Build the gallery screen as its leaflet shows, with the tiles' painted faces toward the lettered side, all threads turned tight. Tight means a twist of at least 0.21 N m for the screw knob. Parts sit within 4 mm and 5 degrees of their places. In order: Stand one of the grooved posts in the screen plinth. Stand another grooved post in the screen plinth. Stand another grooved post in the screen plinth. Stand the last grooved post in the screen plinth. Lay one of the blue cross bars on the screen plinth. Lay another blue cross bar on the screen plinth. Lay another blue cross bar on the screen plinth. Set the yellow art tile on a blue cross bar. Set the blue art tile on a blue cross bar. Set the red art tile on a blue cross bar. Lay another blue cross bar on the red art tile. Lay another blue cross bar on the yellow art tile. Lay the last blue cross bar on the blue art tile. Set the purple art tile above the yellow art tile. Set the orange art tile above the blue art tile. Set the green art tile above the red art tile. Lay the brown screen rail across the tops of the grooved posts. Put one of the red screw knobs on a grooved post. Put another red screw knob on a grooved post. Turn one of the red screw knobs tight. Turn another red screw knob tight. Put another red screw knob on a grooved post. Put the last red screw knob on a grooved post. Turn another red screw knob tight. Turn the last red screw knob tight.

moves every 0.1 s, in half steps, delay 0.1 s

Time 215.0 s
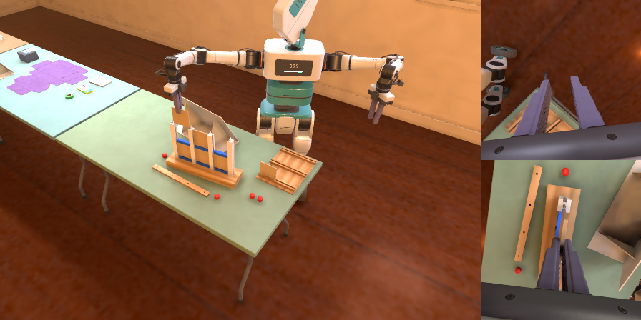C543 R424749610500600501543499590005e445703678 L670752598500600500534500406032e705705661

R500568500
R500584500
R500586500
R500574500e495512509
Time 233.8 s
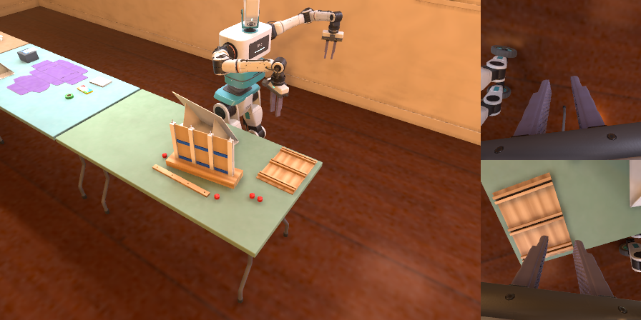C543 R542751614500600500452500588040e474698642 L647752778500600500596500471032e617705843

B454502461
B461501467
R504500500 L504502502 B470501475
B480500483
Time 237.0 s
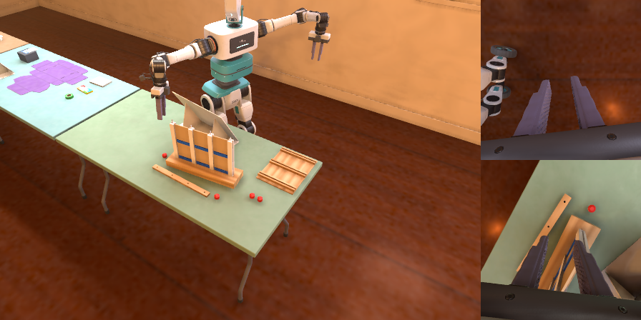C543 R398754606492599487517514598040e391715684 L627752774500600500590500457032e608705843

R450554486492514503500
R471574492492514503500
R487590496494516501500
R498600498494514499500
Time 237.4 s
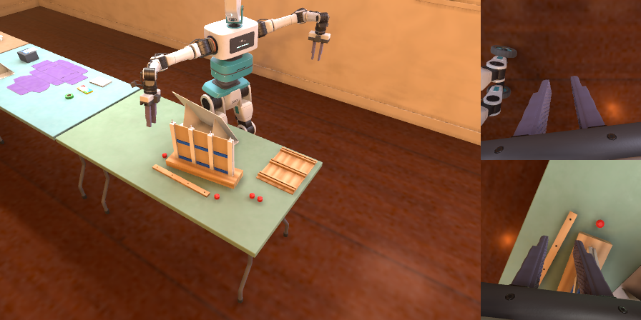C543 R386766603489598484528519594040e388718687 L627752774500600500590500457032e608705843

R500602498494514499500
R500602498494514499500e490518513 Le502500500
R502602498492514499500
R502600498492514499500
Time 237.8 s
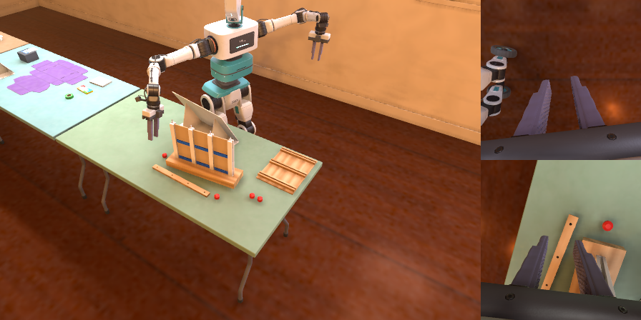C543 R385788603487597481538523590040e385722690 L627752774500600500590500457032e608705843

R498602502494514499500
R500600500494514499500
R500590498494514499500
R500576498494512499500
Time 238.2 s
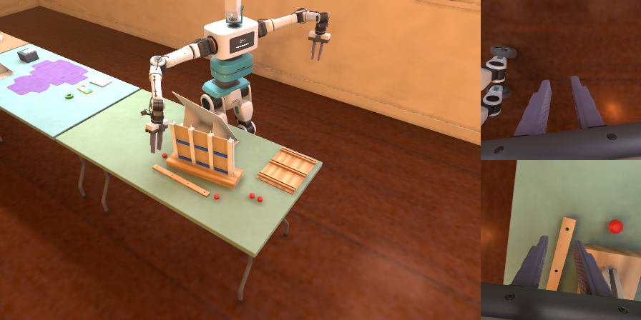C543 R385811603485596478548527583040e387722688 L627752774500600500590500457032e608705843

R500554500
R500532500498504498500e513506490
R500514498e506506497
R500502498e502504500
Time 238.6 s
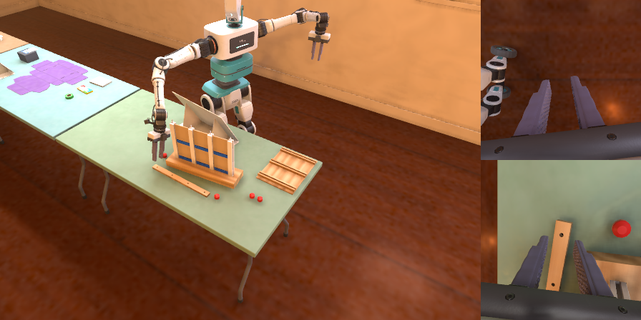C543 R385824602484596476553529579040e391722684 L627752774500600500590500457032e608706843

Re500500502
hold
hold
hold
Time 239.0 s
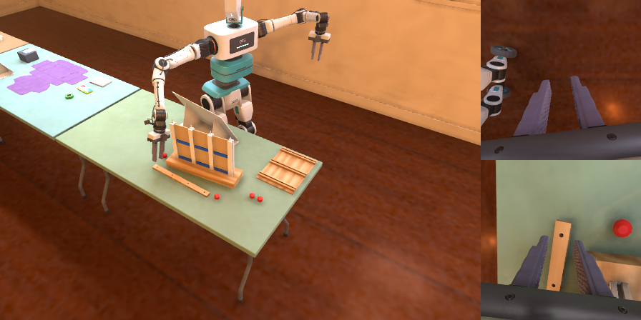C543 R385824602484596476554529579040e391722684 L627752774500600500590500457032e608706843

hold
hold
R502500500
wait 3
R498514498
R495528495500500502500
R493536495
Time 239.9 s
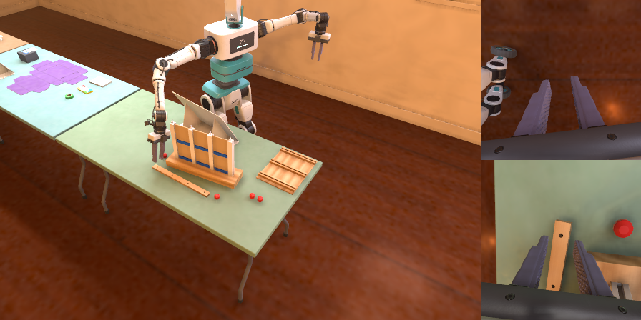C543 R385826602484596476554529579040e392723683 L627752774500600500590500457032e608706843

R493538495e524522483
R493536493
R493532493
R497522492
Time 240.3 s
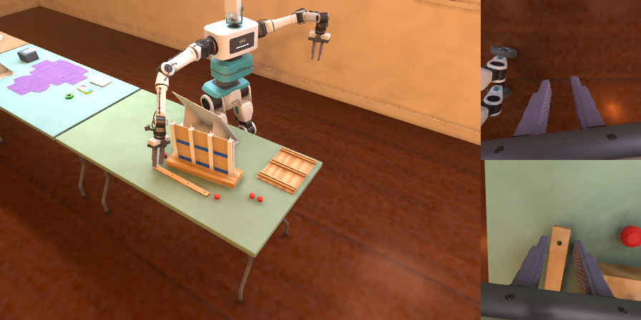C543 R384834601483596476554529579040e397726679 L627752774500600500590500457032e608706843

R498516496
hold
R500502500
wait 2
R500496502
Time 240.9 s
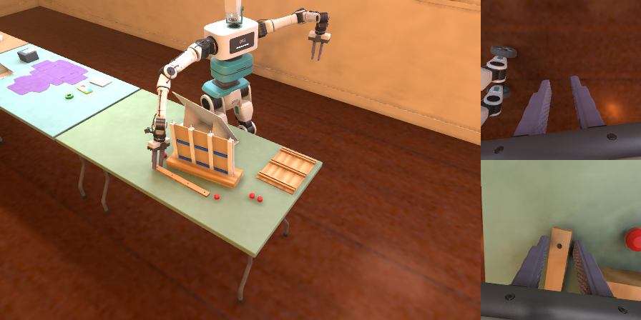C543 R383837600483596476554529579040e400729677 L627752774500600500590500457032e608706843

R502486504
R505472507
R505460509
R507456511
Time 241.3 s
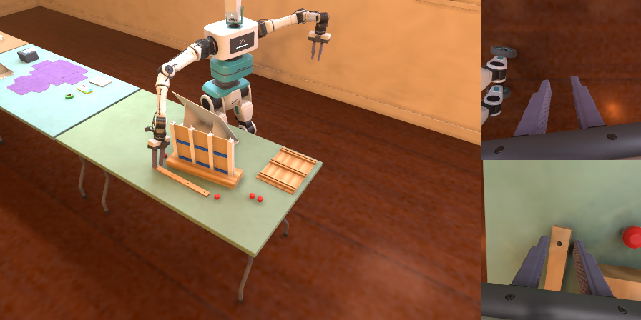C543 R384834601483596476553529579040e397726679 L627752774500600500590500457032e608706843

R507458511
R505468507
R502482504
R502492502
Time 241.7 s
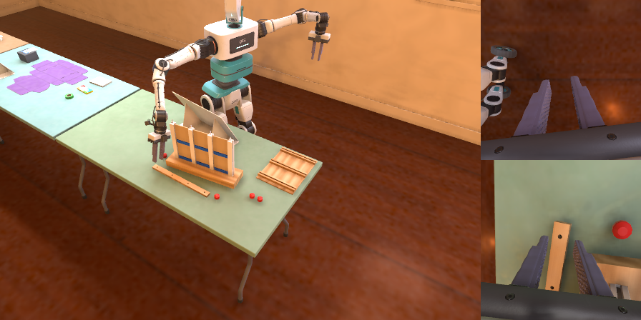C543 R385825603483596476553530579040e390723685 L627752774500600500590500457032e608706843

hold
hold
hold
R498516496
